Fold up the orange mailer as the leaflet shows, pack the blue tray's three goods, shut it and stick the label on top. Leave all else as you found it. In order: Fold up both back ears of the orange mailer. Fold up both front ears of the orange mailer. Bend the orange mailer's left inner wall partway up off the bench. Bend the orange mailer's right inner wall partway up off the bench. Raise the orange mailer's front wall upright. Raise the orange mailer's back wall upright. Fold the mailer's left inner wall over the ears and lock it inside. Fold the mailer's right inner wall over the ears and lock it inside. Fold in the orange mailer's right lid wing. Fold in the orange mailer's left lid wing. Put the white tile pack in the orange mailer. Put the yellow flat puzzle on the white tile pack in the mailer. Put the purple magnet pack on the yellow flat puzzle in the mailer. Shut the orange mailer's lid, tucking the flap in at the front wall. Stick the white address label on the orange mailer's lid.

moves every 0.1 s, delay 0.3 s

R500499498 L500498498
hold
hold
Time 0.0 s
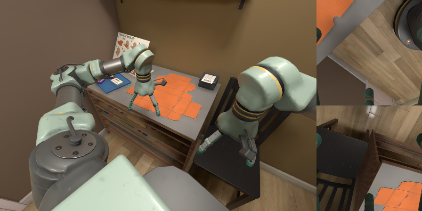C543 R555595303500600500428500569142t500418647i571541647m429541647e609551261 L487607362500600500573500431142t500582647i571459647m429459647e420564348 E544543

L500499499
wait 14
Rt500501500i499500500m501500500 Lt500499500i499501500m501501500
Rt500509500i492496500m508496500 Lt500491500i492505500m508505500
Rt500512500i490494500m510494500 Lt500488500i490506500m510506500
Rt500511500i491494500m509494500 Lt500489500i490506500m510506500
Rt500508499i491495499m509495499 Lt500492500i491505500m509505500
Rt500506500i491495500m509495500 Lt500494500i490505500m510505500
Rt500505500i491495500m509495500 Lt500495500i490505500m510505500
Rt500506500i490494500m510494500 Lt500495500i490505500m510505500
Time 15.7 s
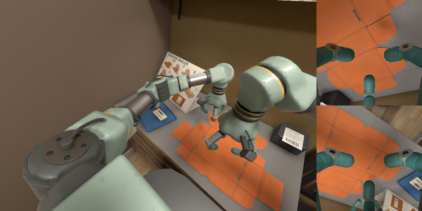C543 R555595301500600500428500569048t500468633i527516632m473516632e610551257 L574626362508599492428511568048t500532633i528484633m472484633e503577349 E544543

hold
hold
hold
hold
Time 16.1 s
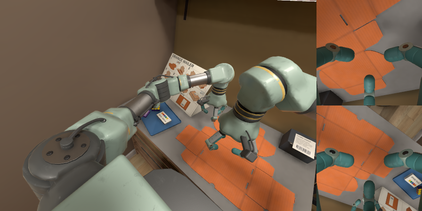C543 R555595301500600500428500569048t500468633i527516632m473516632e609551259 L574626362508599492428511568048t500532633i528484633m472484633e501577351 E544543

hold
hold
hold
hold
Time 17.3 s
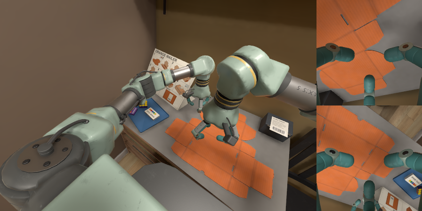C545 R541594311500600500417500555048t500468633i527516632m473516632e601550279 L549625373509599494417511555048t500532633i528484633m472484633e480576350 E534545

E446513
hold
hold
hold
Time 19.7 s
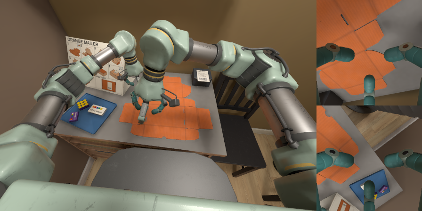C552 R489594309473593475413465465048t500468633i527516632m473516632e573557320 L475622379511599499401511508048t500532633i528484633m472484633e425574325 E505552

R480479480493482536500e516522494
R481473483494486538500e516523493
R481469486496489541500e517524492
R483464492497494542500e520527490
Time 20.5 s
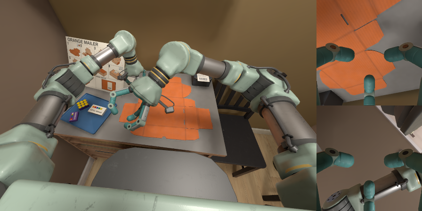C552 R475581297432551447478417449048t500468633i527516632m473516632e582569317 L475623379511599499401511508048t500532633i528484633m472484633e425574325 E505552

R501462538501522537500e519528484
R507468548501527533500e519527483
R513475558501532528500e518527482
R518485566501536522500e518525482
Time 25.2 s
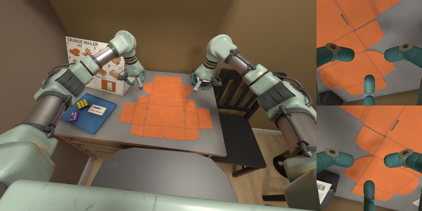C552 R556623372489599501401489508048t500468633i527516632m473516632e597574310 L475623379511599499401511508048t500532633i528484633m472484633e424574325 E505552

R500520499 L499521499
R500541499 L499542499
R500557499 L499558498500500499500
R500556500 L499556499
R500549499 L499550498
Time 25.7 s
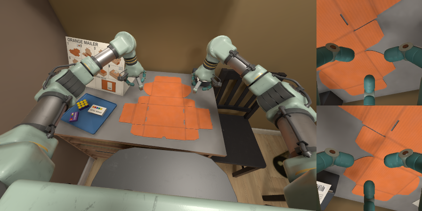C552 R556628372489599501401489508048t500468633i527516632m473516632e596578310 L475628379511599499401511508048t500532633i528484633m472484633e425577324 E505552

R500543498501500501500 L499543498
R500535498 L499535498
R500528498 L500528498500500499500
R499521499 L501521499
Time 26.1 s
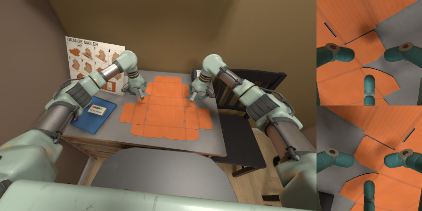C552 R556645372489599500401489508048t500468633i527516632m473516632e593586308 L474645379512599499401512508048t500532633i528484633m472484633e427586322 E505552

R499516499 L501516499
R499509499 L501509499
hold
hold
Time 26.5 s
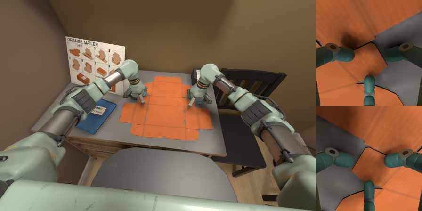C552 R556655373488599501401488508048t500468633i527516632m473516632e591591307 L474655379512599499401512508048t500532633i528484633m472484633e429591320 E505552

L501501498500500500500
hold
Rt500499502 Lt500502502
R496501498 L503501497m500499500
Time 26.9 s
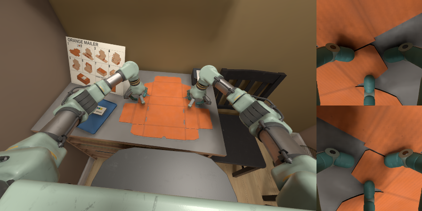C552 R556656373489599501401488508047t500468631i527516632m473516632e590593307 L474656380512599499401512508047t500531632i528484633m472484633e430592320 E505552

R492500498500500501500 L508501497500500499500
R489500498500500503500 L510500496500500497500
R490499499500500504500 L510499497499500496500t500501502
R493495498500500507500t500500502 L506495497499500493500
R496488498500500510500 L504489497499500490500
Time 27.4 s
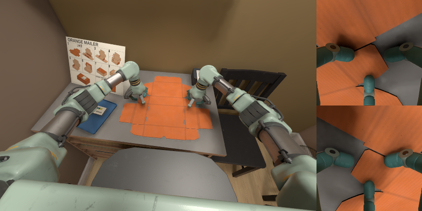C552 R555656373489599501401489508047t500468632i527516632m473516632e589593307 L475656380512599499401512508048t500532632i528484633m473484633e430592321 E505552

R497483498501500514500 L503483497499500486500t500499501
R497479498502500516500 L503479498499500484500t500497500
R494474498502500517500t500504498 L506474497499500483500t500495499
R489470498502499517500t500506497 L510470497498501483500t500494498
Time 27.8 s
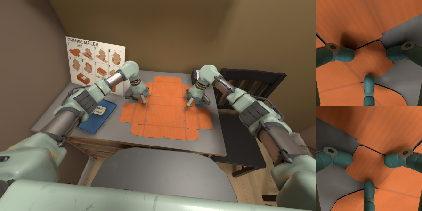C552 R553654373481598501402481508050t500465635i527516632m473516632e591593306 L477654379519598499402519508050t500536634i528484633m473484633e428593319 E505552

R481469500501499515500t500507497 L518469496498501485500t500493498
R473471501t500508497 L526470496
R465477502t500509498 L535476495t500491498
R459485502 L541485495t500491499
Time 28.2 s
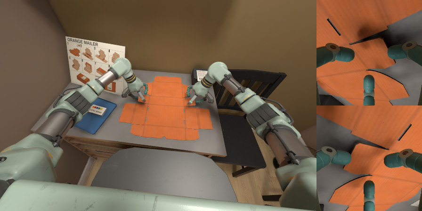C552 R552648373466594503406466508051t500463635i527516632m473516632e596592304 L478648379534594498406534507052t500537635i528484633m473484633e424592318 E505552

R460496502500500501500t500503503 L542496495500500499500
R461503502500500499500t500498505 L540504495500500501500t500500504
R465512501499500495500 L536512495500500504500t500505506
R467519501499500492500t500496503 L533519495500500508500t500504503
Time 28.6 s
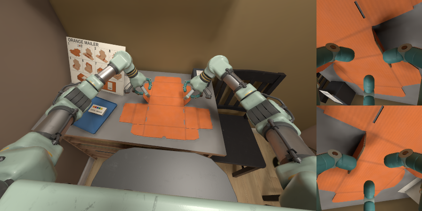C552 R543639375459591504409459507044t500474629i527516632m473516632e594590307 L487638379541591497409541508045t500527630i528484633m473484633e426590321 E505552

R473521500499500490500t500497501 L526521495501500510500t500503501
R480523499500500489500t500497501 L519522495502500511500t500503500
R487522499500500489500t500497501 L512522497502500510500
R491521499500500491500 L509521498501500509500t500503501
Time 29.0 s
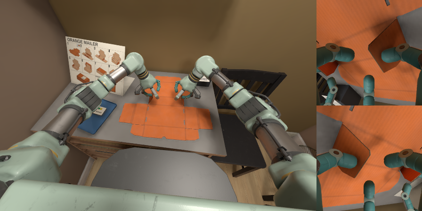C552 R530643375465593503407465508045t500471634i527516632m473516632e582591310 L500643377536593496407536508046t500529634i528484633m473484633e438590322 E505552

R495517499499500493500 L506517498501500507500
Rt500498500 L503510498t500503501
Lt500502500
R500500498
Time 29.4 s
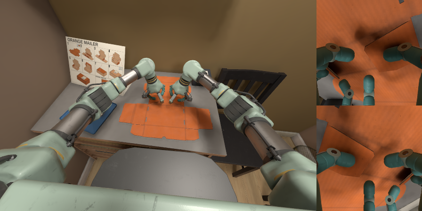C552 R526651375476597502403476508047t500469634i527516632m473516632e574592312 L505651377525597498404525508047t500531634i528484633m473484633e447591323 E505552

Rt500498501
hold
hold
R502485498 L497485499
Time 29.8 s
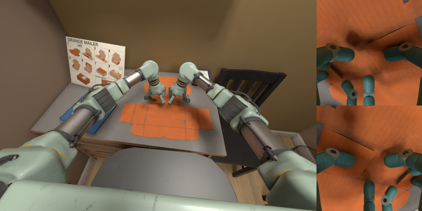C552 R525653375478598501403478508047t500468633i527516632m473516632e573592312 L505652377522597499403522508048t500532633i528484633m473484633e447592323 E505552

R505470498 L494470499
R510455498501500500500 L489455500500500500500t500501501
R514450496500500499500 L485450498500500501500
R522455492500500497500t500501499 L477455496500500503500t500499499
R529463486500500496500 L469463491500500504500
R536477474499500495500t500501498 L459477481500500505500
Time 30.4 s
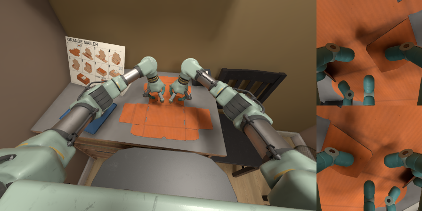C552 R527645375478598502403478508048t500467634i527516632m473516632e576589313 L504645377522597498403522508049t500533634i528484633m473484633e444589323 E505552

R539487461499500496500 L454487468500500504500t500499499
R535496450499500496500 L458496456500500504500
R529500444e547508473 L466501447500500503500
R520504439499500497500e541509472 L473505441500500503500
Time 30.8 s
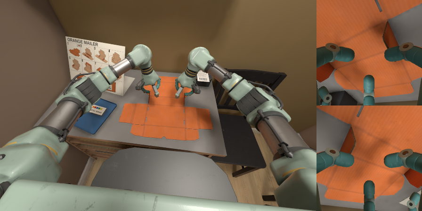C552 R536633371482598502402482508048t500468633i527516632m473516632e586582312 L494633375519598499402519508048t500532633i528484633m473484633e434582325 E505552

R515508436 L476509438499500503500
R511513434499500497500 L477512438e464511478
R508516436 L479516440499500502500
R507521442499500498500 L481521446499500502500
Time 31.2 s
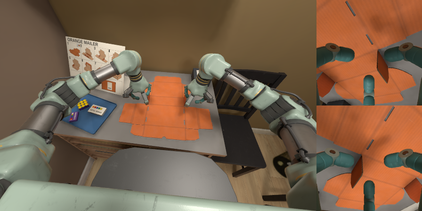C552 R546632354486599502401486508047t500468632i527516632m473516632e604584303 L482632359514599500401514508048t500532633i528484633m473484633e415583319 E505552

R506526450499500498500 L483526453500500502500
R506536460 L486537463
R505545469e505533473 L489545471
R503543481500499502500 L494543482499500499500
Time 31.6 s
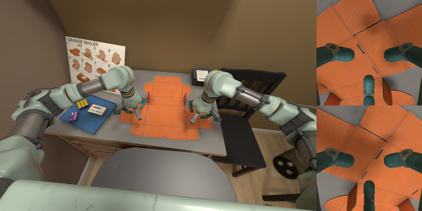C552 R550637333489599502401489508047t500468632i527516632m473516632e615587294 L474637339512599500401512508048t500532633i528484633m473484633e403587312 E505552

R501533491500500504500 L498532490499500497500
R500518497 L500518497500500497500
R500507499
R500501499
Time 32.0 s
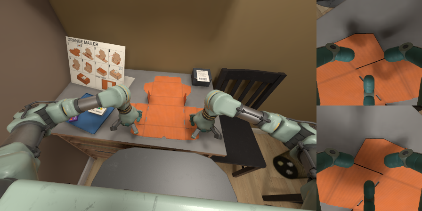C552 R552651322490599501401489508047t500468632i527516632m473516632e618596285 L470651329511599499401511508048t500532633i528484633m473484633e399595304 E505552

Lt500501501
Rt500500501
hold
R497500499 L503500499
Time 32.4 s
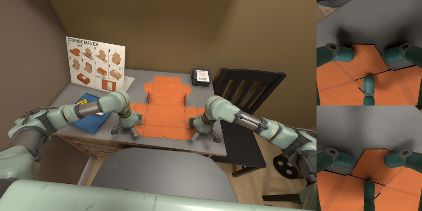C552 R552656322487599501401487509047t500468632i527516632m473516632e618599282 L470656328513599499401513508047t500531632i528484633m473484633e398598301 E505552

R492501499 L507501498t500502502
R489502499501500501500t500499501 L510502498500501499500
R489502499501500502500 L510501498500501498500
R492497499501500505500 L507497498499500495500
R495490499501499509500t500500502 L505490498499500490500e492504490
R497484499501499514500 L503485498498500486500t500498502
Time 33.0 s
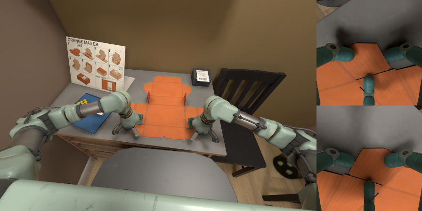C552 R550656322487599501401487509047t500468632i527516632m473516632e617600283 L472656328513599500401513508048t500532632i528484633m473484633e399599302 E505552

R497480499501500516500 L503480498499500484500
R495476499502500517500t500505499 L505476498499500483500t500495499
R490472498502500518500t500506498 L510471497499500482500t500493498
R483470500501500515500t500508497 L517470497498501484500t500492497
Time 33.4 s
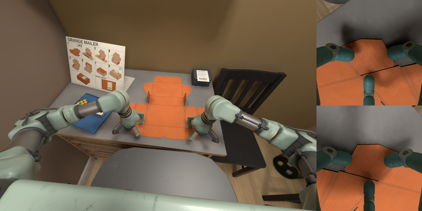C552 R549653322477597502403477508050t500464635i527516632m473516632e620599279 L473653328523597498403523508051t500537635i528484633m473484633e395599298 E505552

R474470500t500510497 L525470496t500489496
R466476501500499506500t500511497 L534476495499501494500
R459484502t500511499 L541484495t500488498
R458495502500499502500 L542495494499500499500t500493503
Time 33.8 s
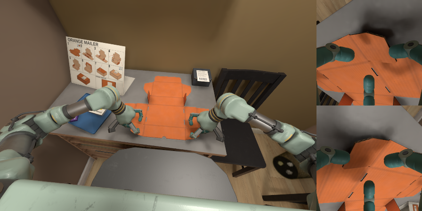C552 R547645322463593504408463508052t500462635i527516632m473516632e624598276 L475645328538593498408538508053t500539636i528484633m473484633e391598296 E505552

R460503502500500499500t500499505e469513524 L540502495500500501500t500500506
R463511501499500496500t500495506 L537510495500500504500t500505507
R466518501499500493500t500495503 L533518495501500507500t500504503
R473522500499500490500t500496501 L527522496501500510500t500503501e539512515
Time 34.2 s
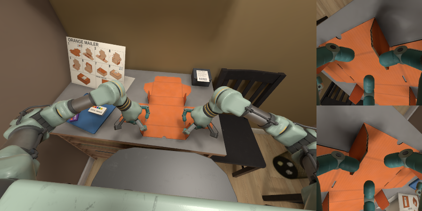C552 R536638323459591504409459507041t500477628i527516632m473516632e618597284 L486638327542591497409542508041t500522628i528484633m473484633e398597303 E505552

R480523500500500489500t500496501 L520524496502500511500t500504501
R486522500500500489500t500497501 L514523498501500511500t500504501
R491522500500500491500t500497501 L509522498501500509500t500504500
R494518500500500493500 L506517499501500507500t500504500
